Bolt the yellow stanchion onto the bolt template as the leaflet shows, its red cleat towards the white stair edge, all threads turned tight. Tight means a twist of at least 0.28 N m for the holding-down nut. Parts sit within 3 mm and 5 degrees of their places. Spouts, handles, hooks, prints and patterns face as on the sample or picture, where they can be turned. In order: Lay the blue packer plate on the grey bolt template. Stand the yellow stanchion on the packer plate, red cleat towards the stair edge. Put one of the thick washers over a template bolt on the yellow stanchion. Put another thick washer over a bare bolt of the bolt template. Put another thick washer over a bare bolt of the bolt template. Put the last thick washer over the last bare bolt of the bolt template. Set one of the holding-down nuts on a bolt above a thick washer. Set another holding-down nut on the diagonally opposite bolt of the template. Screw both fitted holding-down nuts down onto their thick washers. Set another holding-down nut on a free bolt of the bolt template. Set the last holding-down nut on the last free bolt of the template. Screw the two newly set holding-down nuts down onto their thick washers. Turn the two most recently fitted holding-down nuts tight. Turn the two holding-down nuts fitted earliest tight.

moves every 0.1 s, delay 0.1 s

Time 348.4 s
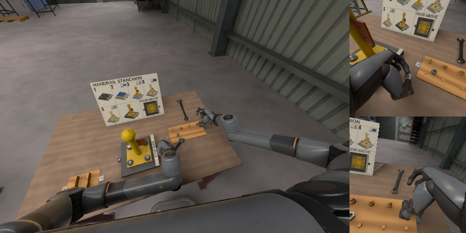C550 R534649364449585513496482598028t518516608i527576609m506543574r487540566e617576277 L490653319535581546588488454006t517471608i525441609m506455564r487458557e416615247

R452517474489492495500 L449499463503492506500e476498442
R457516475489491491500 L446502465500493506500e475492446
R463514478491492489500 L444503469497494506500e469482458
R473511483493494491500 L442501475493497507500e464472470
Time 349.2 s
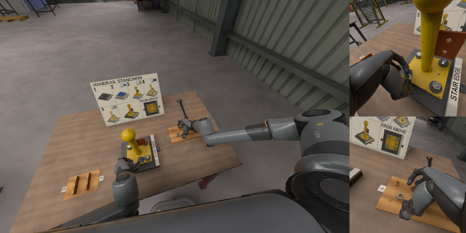C550 R511658350464593489480504598028t518516608i527576609m506543574r487540566e605569297 L444651297519592536592496461006t517471608i525441609m506455564r487458557e388594217

L486504505497500501500
L495505506
L499502503
hold
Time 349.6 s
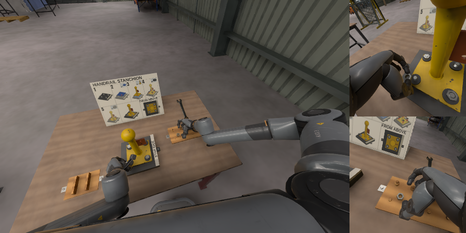C550 R511657350464593489480504598028t518516608i527576609m506543574r487540566e605569297 L440652298518593533592496461006t517471608i525441609m506455564r487458557e386592217

R500500499
hold
hold
hold
R499500500
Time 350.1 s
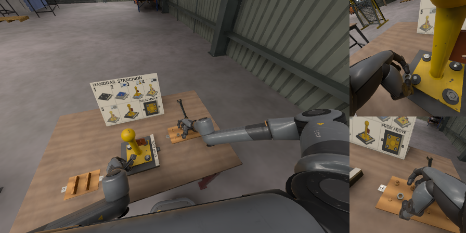C550 R511657350464593489480504598028t518516608i527576609m506543574r487540566e605569297 L440652298518593533592496461006t517471608i525441609m506455564r487458557e386592217

hold
hold
R500499500
hold
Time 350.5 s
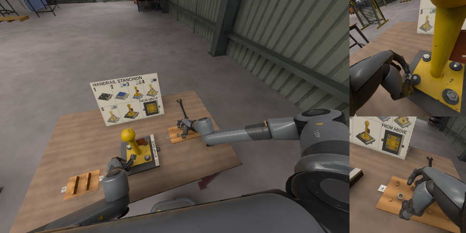C550 R511657350464593489480504598028t518516608i527576609m506543574r487540566e605569297 L440652298518593533592496461006t517471608i525441609m506455564r487458557e386592217

L502501504
L505503511
L506505513
L504506509
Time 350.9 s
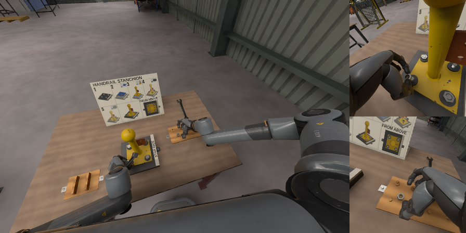C550 R511657350464593489480504598028t518516608i527576609m506543574r487540566e605569297 L441654302518593533592496461006t517471608i525441609m506455564r487458557e388595220

L502505504
hold
hold
hold
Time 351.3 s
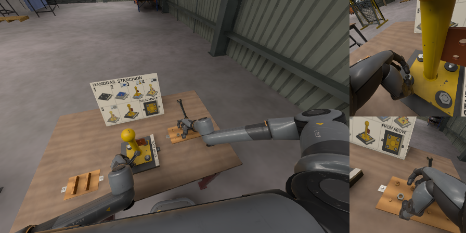C550 R511657350464593489480503598028t518516608i527576609m506543574r487540566e605569297 L442655303518593533592496461006t517471608i525441609m506455564r487458557e389596221

hold
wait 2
L499500499
hold
hold
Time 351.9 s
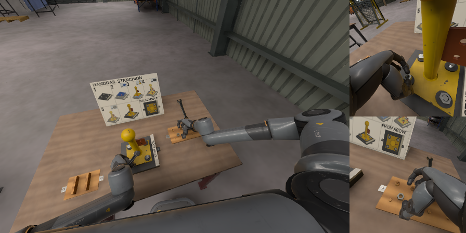C550 R511657350464593489480504598028t518516608i527576609m506543574r487540566e605569297 L441655303518593533592496461006t517471608i525441609m506455564r487458557e389596220

hold
L500501500
L500503500
L500505500
L500506499
L500504499
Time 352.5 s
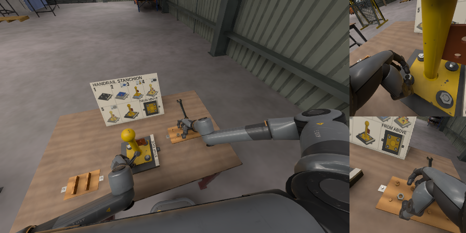C550 R511657350464593489480504598028t518516608i527576609m506543574r487540566e605569297 L441656303518593533592496461006t517471608i525442609m506455564r487458557e389596220

L500500500
L500499500
hold
hold
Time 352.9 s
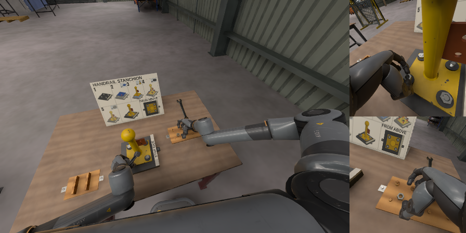C550 R511657350464593489480504598028t518516608i527576609m506543574r487540566e605569297 L441656303518593533592496461006t517471608i525442609m506455564r487458557e389596220

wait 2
Lt502497499i500505497
Lt500499500i500501500
Lt500501500i500499500
Lt500502500i500498500
Lt500503500i500497500
Lt500503500i500497500
Lt500504500i500496500
Lt500501500i500495500m500501504r500501504
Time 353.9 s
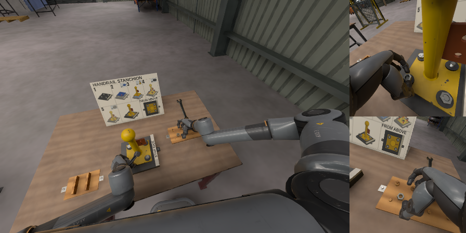C550 R511657350464593489480504598028t518516608i527576609m506543574r487540566e605569297 L441656303518593533592496461012t517475608i525437610m506455564r487458557e389596220

Lt500498500m500501507r500502506
Lm500502508r500502506
Lm500500506r500501506
Li500500499m500500504
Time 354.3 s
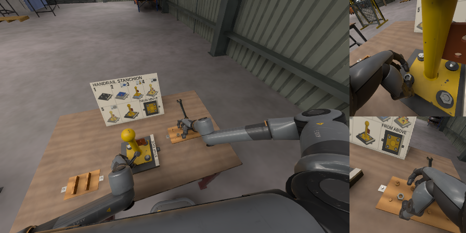C550 R511657350464593489480504598028t518516608i527576609m506543574r487540566e605569297 L441656303518593533592496461011t517474608i526434610m506457572r487460564e389596220

Lm500499503
hold
hold
R493511499t500505500i500495500
R487521498500501500500
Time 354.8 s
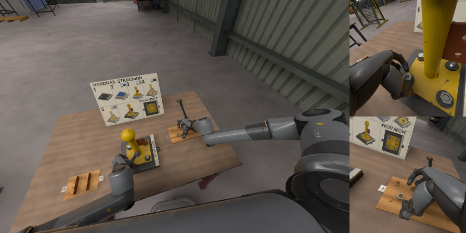C550 R510658350464593489480503598028t518516608i527576609m506543574r487540566e604571298 L441656303518593533592496461011t517473608i526434609m506456575r487460566e389596220

R490521498
R497515500t500503500i500495500 L500500500r500500501
R501508500i500495500
Rt500502500i500495500
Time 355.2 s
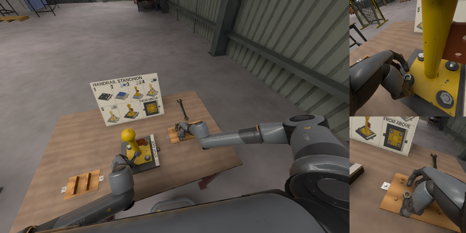C550 R507666349464593489480504598019t518521608i526570609m506543574r487540566e601577297 L442656303518593533592496461012t517473608i526434609m506456575r487460566e389596220

R500500500t500503500i500495500
Rt500503500i500495500
Rt500503500i500495500
Rt500503500i500495500
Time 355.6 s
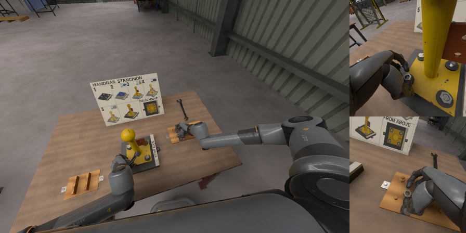C550 R507666349464593489480504598013t518524608i525564609m506543574r487540566e601577297 L441656303518593533592496461011t517473608i526434609m506456575r487460567e389596220

Rt500504500i500495500
Ri500495500
Rt499504500i499495500
Rt500500499i500499499
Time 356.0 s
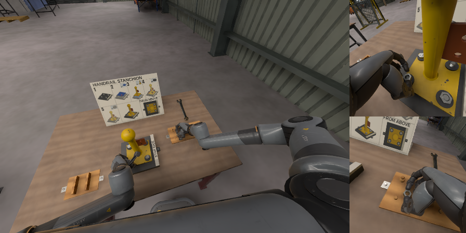C550 R507666349464593490480503598007t518528608i525559609m506543574r487540566e601577297 L441656303518593533592496461011t517473608i526434609m506456575r487460567e389596220

Rt500503498i500497498m500500498r500500498
Rt501506497i500495496m500500497r500500497
hold
Rt501507498i499492497m500500497r500500497
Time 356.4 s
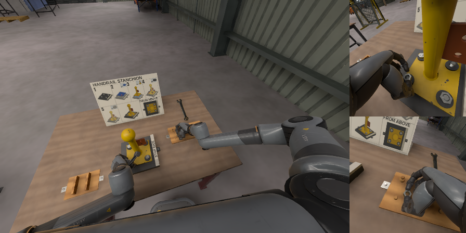C550 R507666349464593490480503598006t517529608i525559609m506543572r487540564e601577297 L441656303518593533592496461011t517473608i526434609m506456575r487460567e389596220

Rm500500497r500500497
Ri499492496m500500497
Rt501507497m500500497r500500497
hold
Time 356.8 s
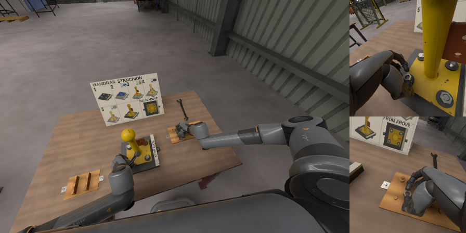C550 R507666349464593490480503598006t517529608i525558609m506543568r487540560e601577297 L441656303518593533592496461011t517473608i526434609m506456575r487460567e389596220

Rm500500497r500501497
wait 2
R500495500m500501498r500501498
R498489499
R492482498500497502500
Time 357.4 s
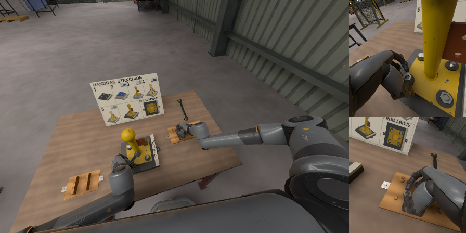C550 R507664349464593490481504598006t517529608i525558609m506544565r487542557e601575298 L441656303518593533592496461011t517473608i526434609m506456575r487460567e389596220

R485479497500493505500
R477484497500484510500
R469491497500476514500
R462494495499471513500
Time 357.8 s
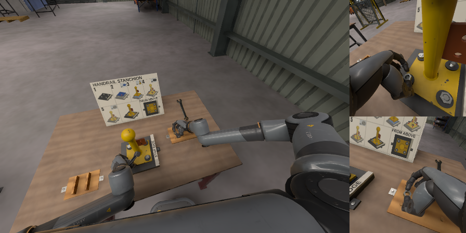C550 R499657348457589483464501593006t517529608i525558609m506544564r487542556e600574300 L441656303518593533592496461011t517473608i526434609m506456575r487460567e389596220

R457493493498469510500
R454490493499469505500
R453488492501468501500e444473535
R455487491504469496500
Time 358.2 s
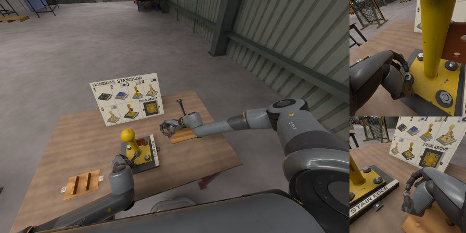C550 R481654343460583462427496568006t517529608i525558609m506544564r487542556e580565314 L441656303518593533592496461011t517473608i526434609m506456575r487460567e389596220

R459488490507470492500
R462491491510472490500
R465496491510476490500
R473501488507485493500
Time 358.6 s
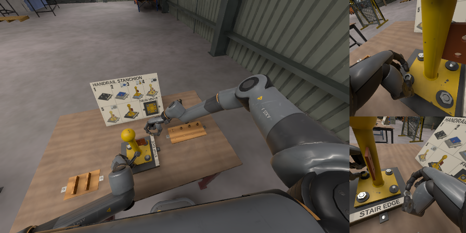C550 R465650339488591460405501530006t517529608i525558609m506544564r487542556e554554320 L441656303518593533592496461011t517473608i526434609m506456575r487460567e389596220

R483505486
R494505490
R499501497 Lt501500499
hold
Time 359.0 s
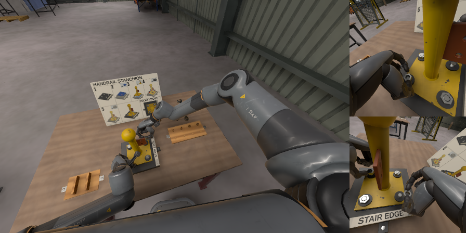C550 R459652335495593463403504522006t517529608i525558609m506544564r487542556e549554320 L442656303518593533592496461012t517474608i526434609m506456575r487460567e389596220

hold
R497504493
R496507486
R497508488
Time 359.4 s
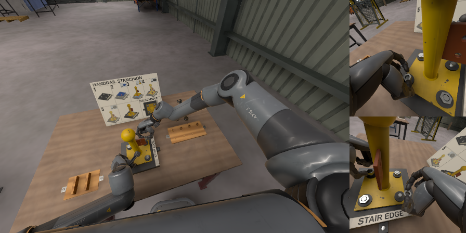C550 R458653333495593463403504522006t517529608i525558609m506544564r487542556e549555320 L442656303518593533592496461012t518474607i526434609m506456575r487460567e389596220

R499507494
hold
hold
hold
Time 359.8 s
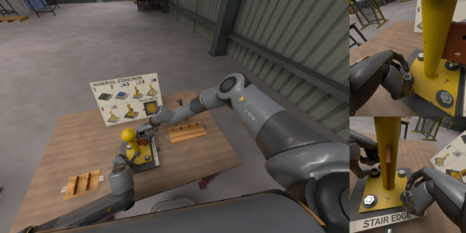C550 R457655331495593463403504522006t517529608i525558609m506544564r487542556e548556320 L441656303518593533592496461012t518474607i526434609m506456575r487460567e389596220

R500500500
hold
R500502500
R500505500
R500506499
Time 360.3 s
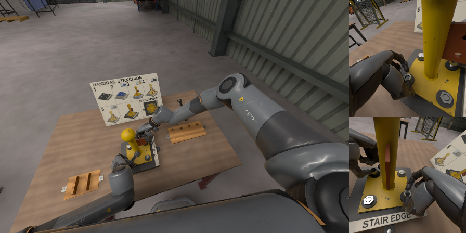C550 R457656331495593463403504522006t517529608i525558609m506544564r487542556e548557320 L441656303518593533592496461012t518474607i526434609m506456575r487460567e389596220

R500505499t501508497i499491495m500501499r500501500
R500500500
hold
R500500500
